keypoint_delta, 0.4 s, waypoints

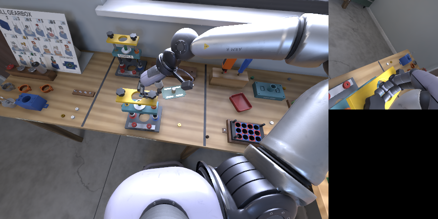R -44 383 259, 0 100 0, -99 0 -11, 26, tips 13 20 104, 20 59 105, 5 59 105, -8 36 46. Base. Head -6 63. Camera 614, 0 89 45, 100 0 0

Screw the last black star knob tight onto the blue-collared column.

R500500500512499503489499500t500493500i500507500m500506500r500500501 B500500500 E500499
